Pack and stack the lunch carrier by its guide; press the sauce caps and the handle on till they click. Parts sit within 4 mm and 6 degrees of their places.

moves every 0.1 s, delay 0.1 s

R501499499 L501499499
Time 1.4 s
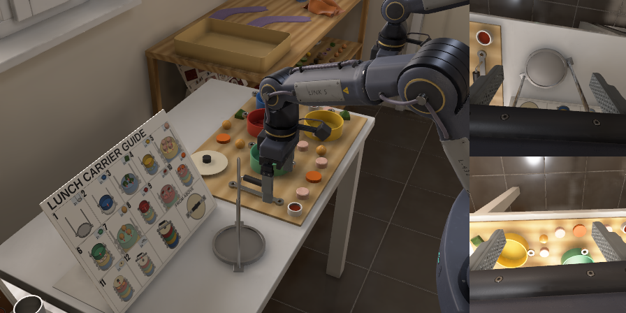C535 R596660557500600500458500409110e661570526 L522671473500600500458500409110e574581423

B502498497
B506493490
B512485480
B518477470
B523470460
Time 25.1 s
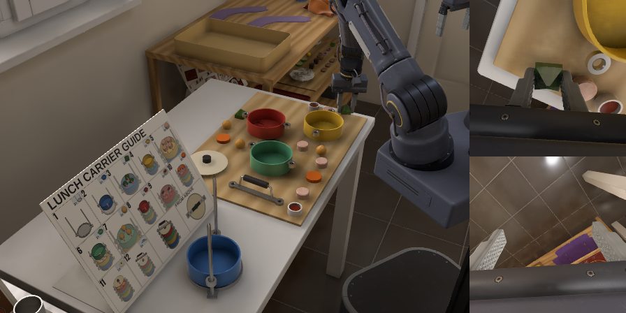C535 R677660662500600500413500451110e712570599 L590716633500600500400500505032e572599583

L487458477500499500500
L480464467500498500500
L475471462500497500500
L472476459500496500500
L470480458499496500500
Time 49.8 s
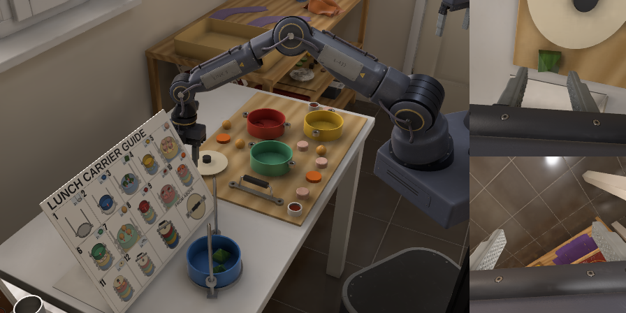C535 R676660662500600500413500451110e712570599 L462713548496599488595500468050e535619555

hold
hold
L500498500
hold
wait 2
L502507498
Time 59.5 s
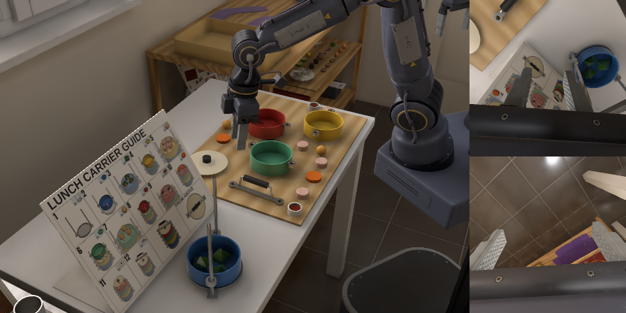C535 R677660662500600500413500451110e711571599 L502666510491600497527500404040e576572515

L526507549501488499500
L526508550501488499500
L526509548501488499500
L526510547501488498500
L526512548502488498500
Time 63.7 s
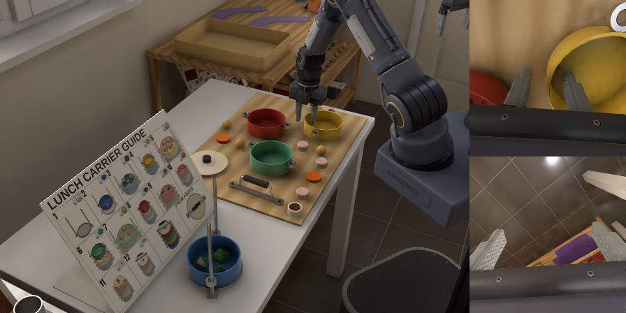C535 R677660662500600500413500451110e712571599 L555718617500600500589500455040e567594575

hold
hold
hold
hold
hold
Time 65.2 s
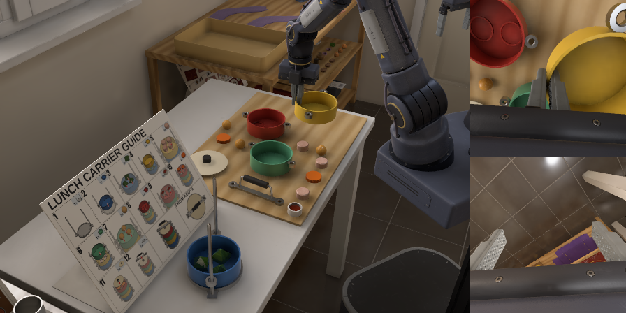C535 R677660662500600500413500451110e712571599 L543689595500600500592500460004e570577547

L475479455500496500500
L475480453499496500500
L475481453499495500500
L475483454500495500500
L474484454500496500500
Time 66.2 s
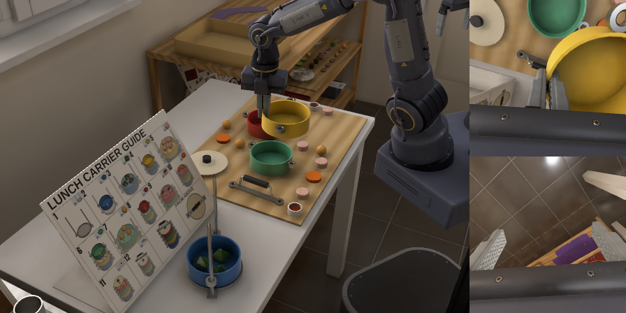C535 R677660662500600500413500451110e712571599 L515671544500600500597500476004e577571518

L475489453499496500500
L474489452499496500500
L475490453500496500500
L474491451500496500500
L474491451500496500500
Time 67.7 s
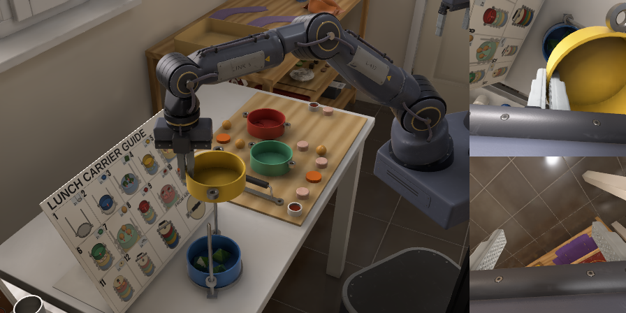C535 R676660662500600500413500451110e711571599 L473661467500600500600500497004e541600509

L496500491
hold
hold
hold
hold
L502499500
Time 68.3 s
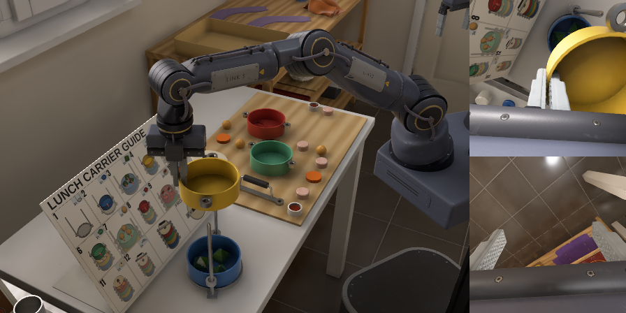C535 R676660662500600500413500451110e712571599 L471662464500600500600500497004e538607504

L504498500
hold
L502498500
hold
hold
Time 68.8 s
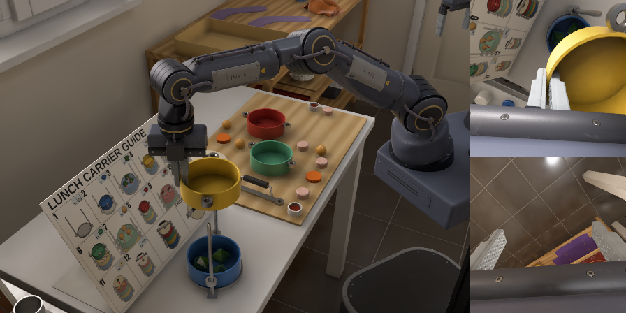C535 R676660662500600500413500451110e711571599 L471662464500600500600500497004e538606504

L502512500
L502525500
L502528500
L502523500
L502517500
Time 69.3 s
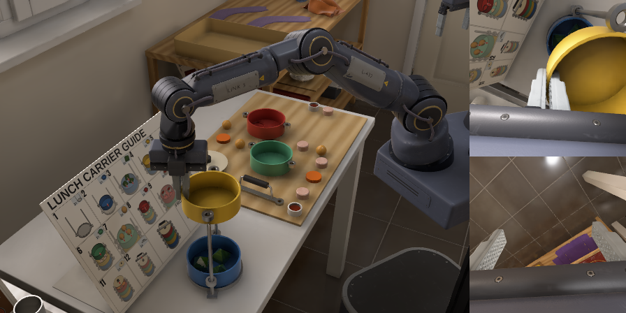C535 R676660662500600500413500451110e711571599 L471672464500600500600500497004e538607505

L502515500
L501519500
L501527500
L501533499
L502536499
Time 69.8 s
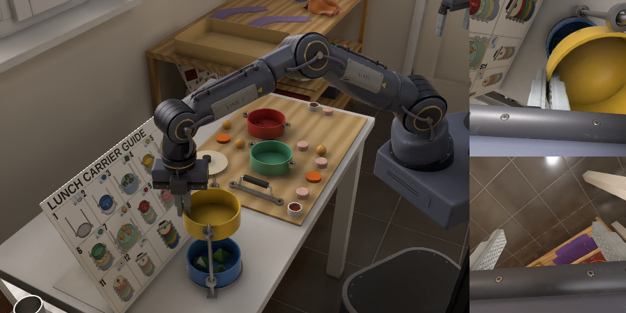C535 R676660662500600500413500451110e711571599 L471685464500600500600500497004e536610506

L502536499
L502535500
L501530500
L501525500
L501517500
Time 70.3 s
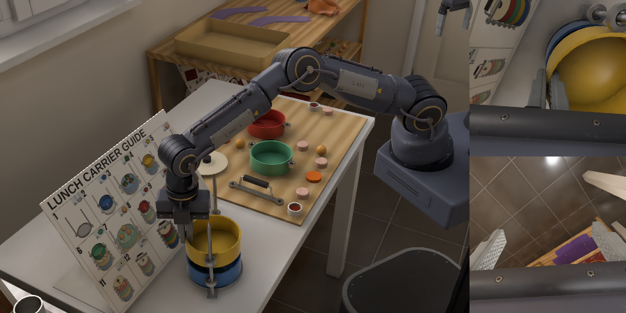C535 R676660662500600500413500451110e711571599 L471704464500600500600500497004e532617505

L502510500
L502504500
hold
L501500500
hold
L501500500500500500540
L501500500500500500540
L501500500500500500540
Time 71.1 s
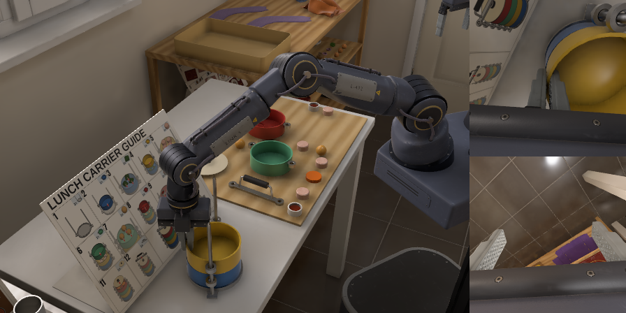C535 R676660662500600500413500451110e711571599 L472708464500600500600500497004e531620505

L501500500500500500540
L501500500500500500540
L501499500500500500527
hold
hold
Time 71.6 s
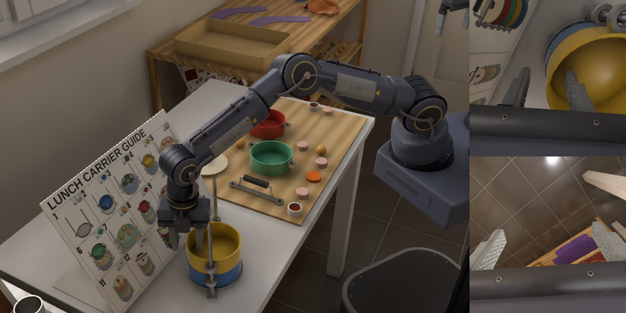C535 R676660662500600500413500451110e711571599 L471709464500600500600500497044e531620505

hold
hold
L501496499
L501486499
L501474500
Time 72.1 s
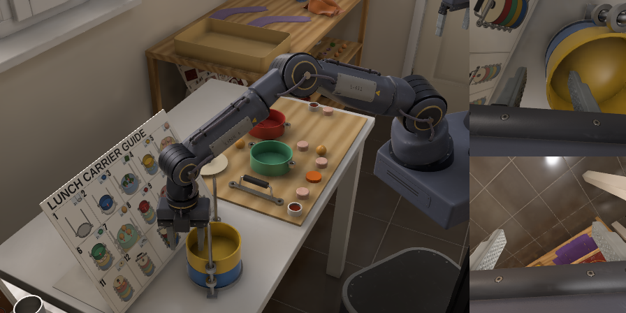C535 R676660662500600500413500451110e711571599 L471708464501600500600499497053e531620505

L502460501
L504449501
L507445504501499500500
L511447509502498500500
L518451517
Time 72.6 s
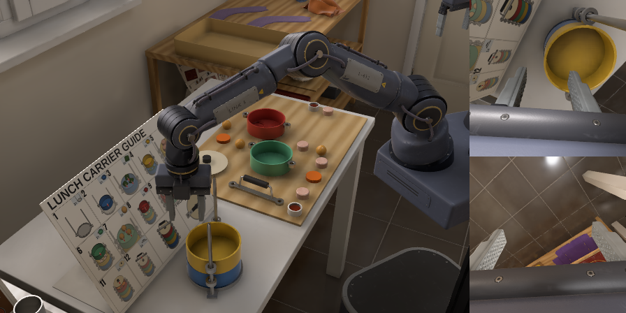C535 R676660662500600500413500451110e711571599 L473684465500600501600500498053e536609507

L523458525501499500500
L528469534502498500500
L531484540502498499500
L532499542502498499500
L533509542502498500500
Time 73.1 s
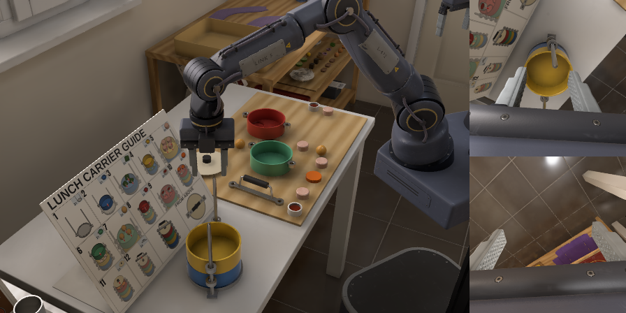C535 R676660662500600500413500451110e711571599 L486668483500600503600500501053e551588515

L536517540502499500500
L537520535502499499500
L539523531502498499500
L540524528502498500500
L541525526502498500500
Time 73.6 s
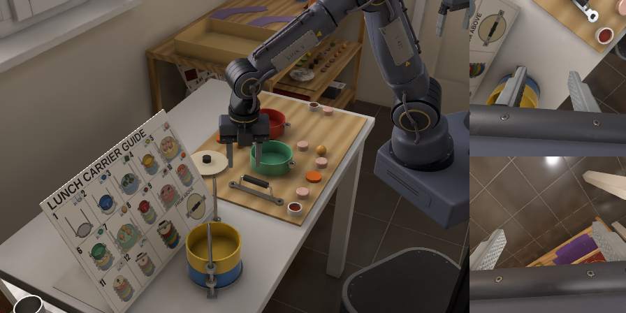C535 R676660662500600500413500451110e711571599 L506679502500600506600500504053e567576518

L542527525502499500500
L541528524502499500500
L540529524502498500500
L539532523502498500500
L536533522502498500500
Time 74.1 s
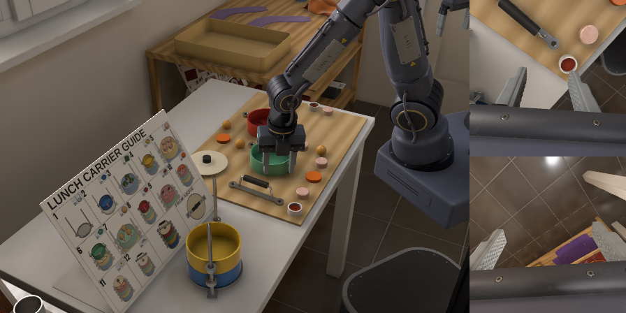C535 R677660662500600500413500451110e711571599 L528694517499600510600500507053e574573516

L534536522
L531537521501499500500
L524532516
L516523511
L509512505501500500500
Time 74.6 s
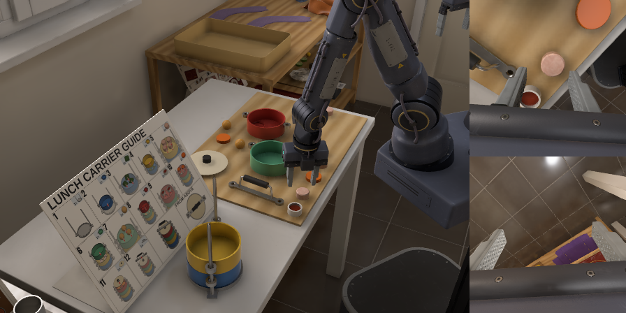C535 R676660662500600500413500451110e712571599 L543713527499599511600500509053e564578520

hold
hold
hold
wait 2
L500500500
L499500500
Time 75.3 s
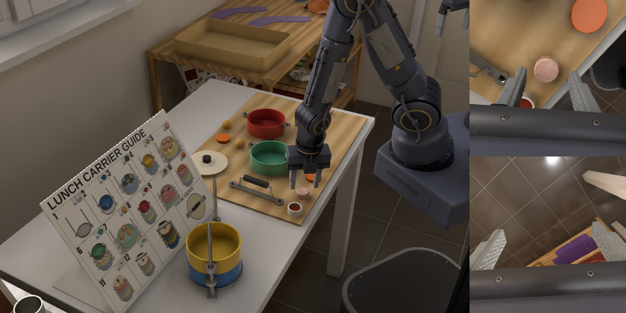C535 R677660662500600500413500451110e711571599 L545715528499599512600500509053e560580520

hold
hold
hold
L501509499
L500517499
L500518499
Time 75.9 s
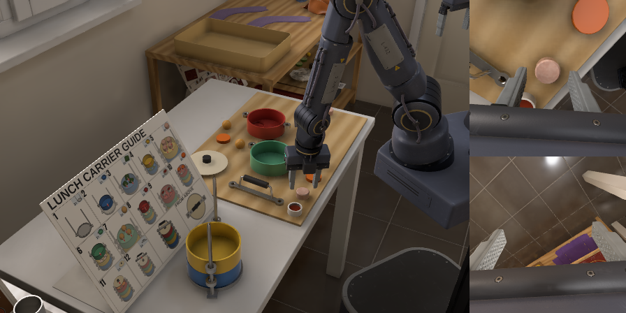C535 R677660662500600500413500451110e711571599 L544717529499599512600500509053e559581519

L500513499
L501506499
hold
hold
hold
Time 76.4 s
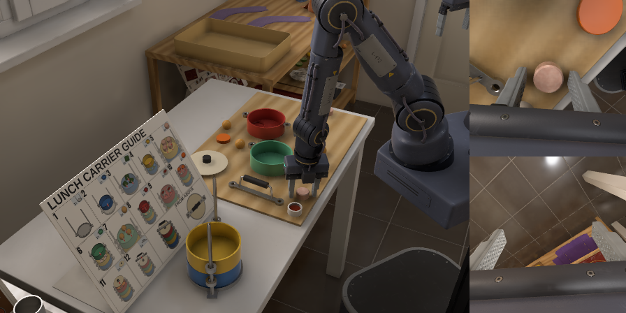C535 R677660662500600500413500451110e711571599 L544723528499599512600500509053e552587516

L501499500500500500479
hold
hold
hold
hold
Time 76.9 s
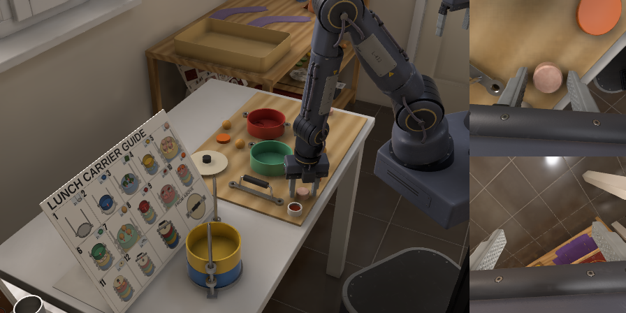C535 R677660662500600500413500451110e711571599 L544723528499599512600500509043e552587517

hold
L500493499
L500482499500500500496
L498468497500499500500
L494457494500497500500
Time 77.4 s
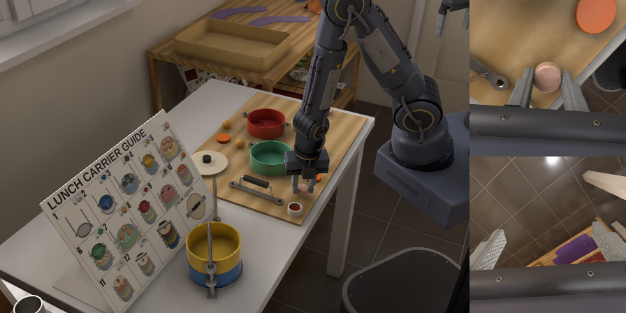C535 R676660662500600500413500451110e711571599 L544717528499599512600500510034e556583518

L489454489500495500500
L483456483500493500500
L478459478500492500500
L474461474500491500500
L471465471500491500500
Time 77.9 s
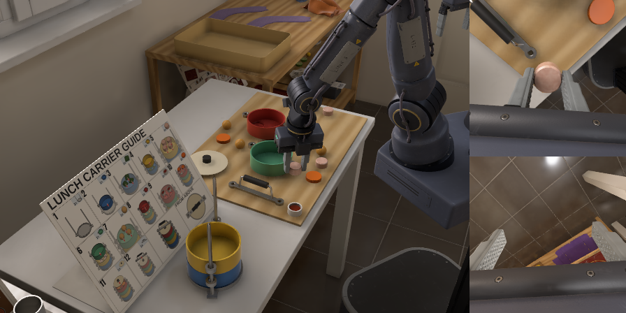C535 R677660662500600500413500451110e711571599 L535694520497599512598500521034e579571514

L471469471499492499500
L468471470499492500500
L467473468500491500500
L466476467500491500500
L466478467500492500500
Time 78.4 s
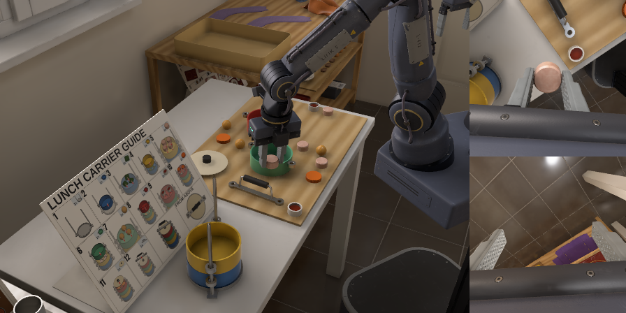C535 R677660662500600500413500451110e711571599 L518678504496599512593499537034e581571512

L466481467500492501500
L464482466500492501500
L465484466500492500500
L463486464500492500500
L464490465500492501500
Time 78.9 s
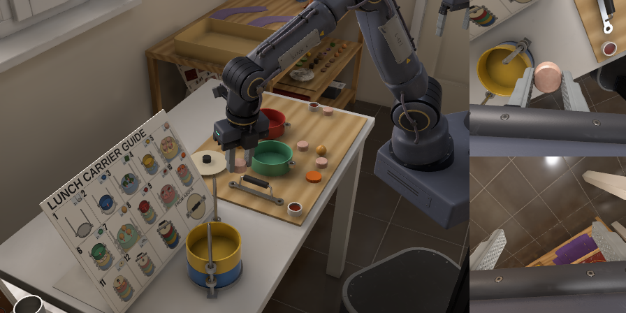C535 R676660662500600500413500451110e712571599 L499668485495599511586499551034e564578520

L464492465499493501500
L468496469499495501500
L475501476
L485502485500499501500
L495500493
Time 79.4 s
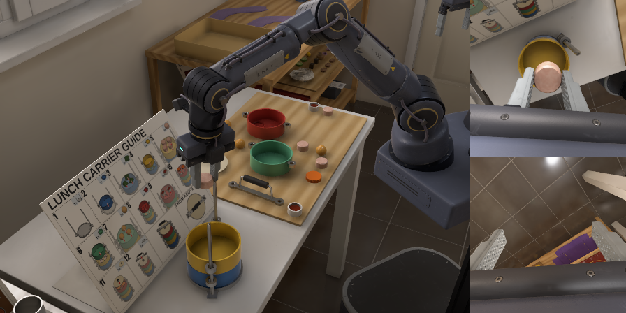C535 R676660662500600500413500451110e711571599 L482666469494599510581499558034e545594515

hold
L502499500
hold
L501507500
L501520501
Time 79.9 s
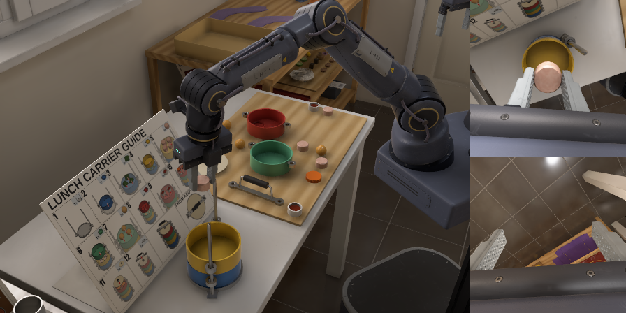C535 R676660662500600500413500451110e711571599 L481667469493599510581500558034e544596514

L501532501
L501539500
L501544499
L501544499
L502543500
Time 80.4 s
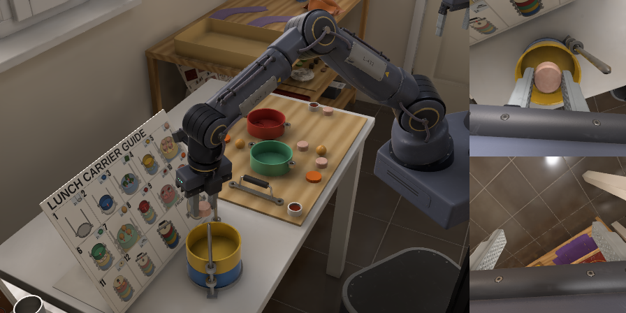C535 R676660662500600500413500451110e711571599 L481687469493599510581500558034e540601514

L502543500
L501539500
L501532499
L501523500
L501515500
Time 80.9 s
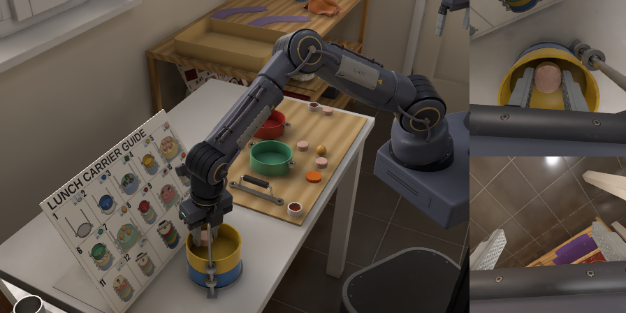C535 R676660662500600500413500451110e711571599 L481708469493599510581500559034e534611512

L502507499
L502502499
hold
hold
L501500500500500500515
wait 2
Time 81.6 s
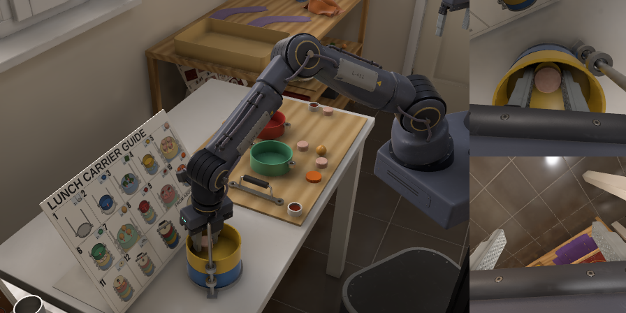C535 R676660662500600500413500451110e711571599 L481711469493599510581500559034e533613512

hold
hold
hold
L501492500
L501480500
L502466499
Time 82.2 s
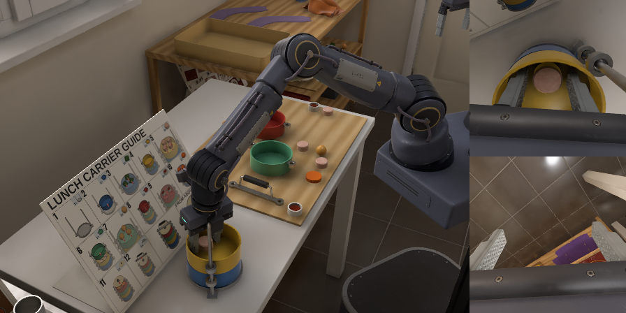C535 R676660662500600500413500451110e711571599 L481710469493599510581500559049e533613512

L502453499
L501446500
L501444500
L502444501
L504445503500501499500
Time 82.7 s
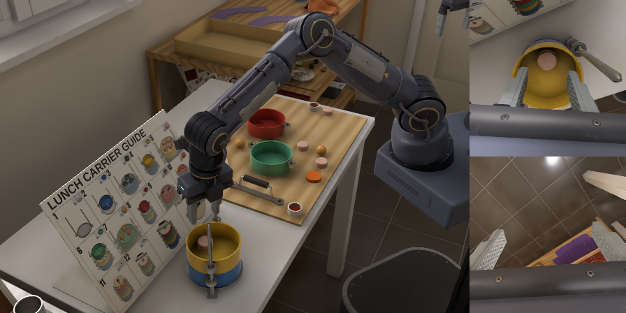C535 R676660662500600500413500451110e711571599 L481686469493599510581500559049e540601514

L510453509500503499500
L518465519499505499500
L527480529499508499500
L533494537498511499500
L536506539497513498500
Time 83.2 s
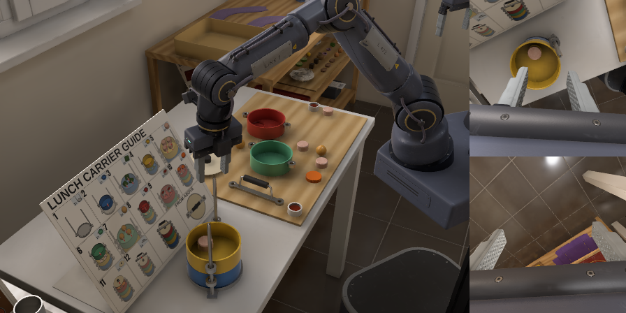C535 R676660662500600500413500451110e712571599 L488665477494599509585500552049e552587518

L537513540497514498500
L536517539498513499500
L536519539498513499500
L535521538497514498500
L533522538497514499500
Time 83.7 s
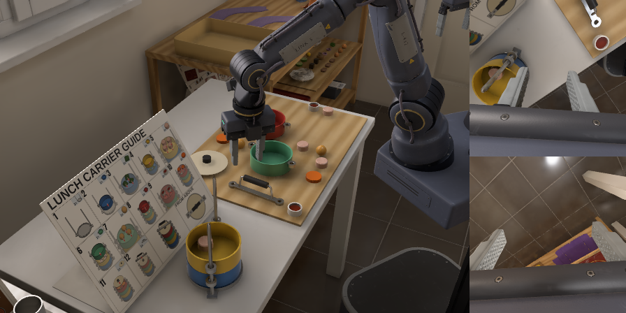C535 R676660662500600500413500451110e711571599 L507672499498600504596500530049e572574518

L533523538497513499500
L533523536497513499500
L532524535497513500500
L533525537497514500500
L533526537497514500500
